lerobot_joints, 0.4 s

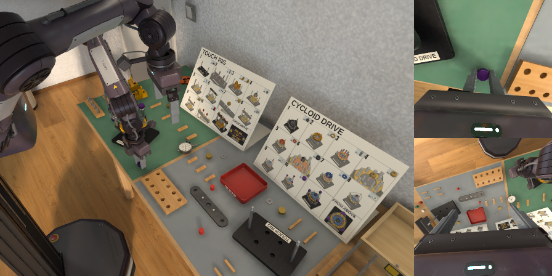R joints -31 146 46 95 -83 45 135, 485 -243 399, 0 0 -100, 0 100 0, 110. L joints 96 -7 -130 86 -50 9 24, 412 -50 19, 0 0 -100, 33 -94 0, 24. Torso joints 782. Base. Camera 300 -854 869, 33 65 -68, 89 -45 0
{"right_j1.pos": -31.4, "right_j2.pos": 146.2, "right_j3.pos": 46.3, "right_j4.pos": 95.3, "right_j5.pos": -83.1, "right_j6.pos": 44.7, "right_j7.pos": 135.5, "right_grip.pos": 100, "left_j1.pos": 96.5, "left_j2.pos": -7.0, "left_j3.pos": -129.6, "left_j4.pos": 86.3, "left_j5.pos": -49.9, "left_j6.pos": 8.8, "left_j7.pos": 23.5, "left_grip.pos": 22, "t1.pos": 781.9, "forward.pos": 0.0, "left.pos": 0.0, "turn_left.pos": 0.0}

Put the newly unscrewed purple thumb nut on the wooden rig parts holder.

{"right_j1.pos": -31.4, "right_j2.pos": 146.2, "right_j3.pos": 46.3, "right_j4.pos": 95.3, "right_j5.pos": -83.2, "right_j6.pos": 44.7, "right_j7.pos": 135.5, "right_grip.pos": 100, "left_j1.pos": 96.5, "left_j2.pos": -7.1, "left_j3.pos": -129.6, "left_j4.pos": 86.2, "left_j5.pos": -49.9, "left_j6.pos": 8.9, "left_j7.pos": 23.6, "left_grip.pos": 32, "t1.pos": 781.8, "forward.pos": 0.0, "left.pos": 0.0, "turn_left.pos": 0.0}
